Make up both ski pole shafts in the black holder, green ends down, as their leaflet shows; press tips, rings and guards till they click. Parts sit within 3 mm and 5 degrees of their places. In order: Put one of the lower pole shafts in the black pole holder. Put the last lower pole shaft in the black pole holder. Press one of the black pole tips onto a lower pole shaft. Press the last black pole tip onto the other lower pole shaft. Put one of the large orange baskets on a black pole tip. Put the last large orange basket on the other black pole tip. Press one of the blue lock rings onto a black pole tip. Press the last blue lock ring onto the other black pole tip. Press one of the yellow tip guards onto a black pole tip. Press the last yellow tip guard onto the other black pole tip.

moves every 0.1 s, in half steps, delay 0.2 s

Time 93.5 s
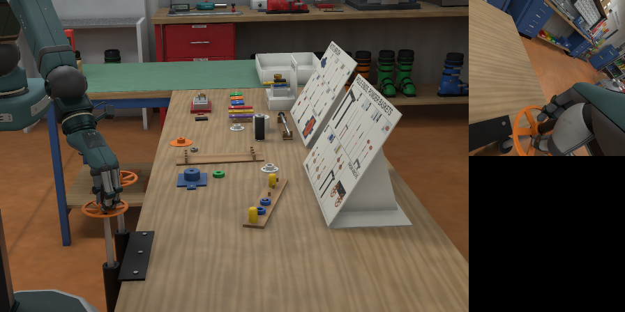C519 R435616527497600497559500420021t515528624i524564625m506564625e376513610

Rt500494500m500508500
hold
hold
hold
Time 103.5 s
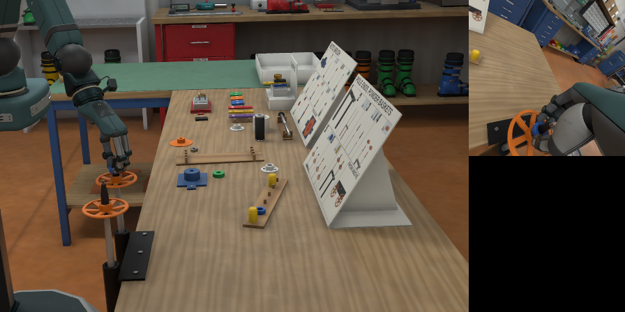C519 R433612564500600501566500424019t514529624i524563625m506564625e371497630

R499512501
R499508501
R500502500
R499492501
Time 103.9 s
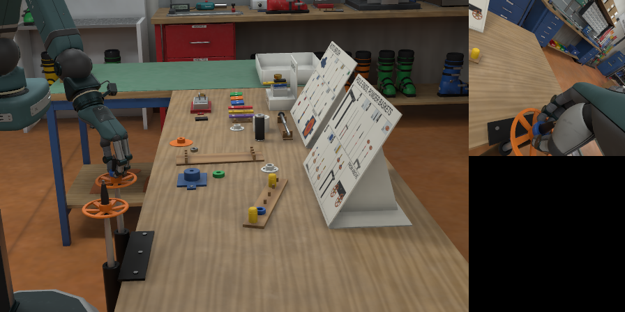C519 R433613564500600500566500424019t514529624i524563625m506564625e371497629

R499490501
R500492500
hold
hold
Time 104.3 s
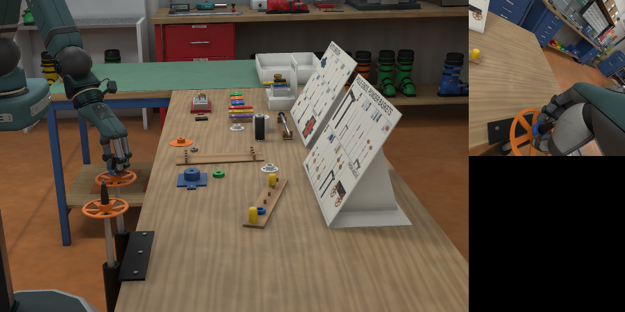C519 R433612564500600500566500424019t514529624i524563625m506564625e371496630

hold
R500504500t502508498i499496499m500496499
R500508500t500499500i500499500m500499500
Rt500498500i500502500m500502500
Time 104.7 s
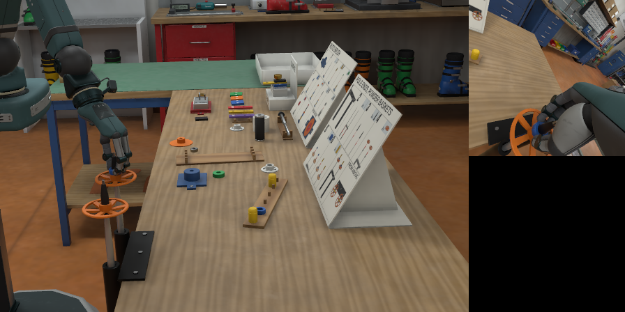C519 R433612564500600500566500424020t514529624i524563625m506564626e371496630

Rt499496500i500504500m500504500
Rt500491500i500511500m500512500
Rt500489500i500513500m500512500
Rt501493500i500509500m500508500
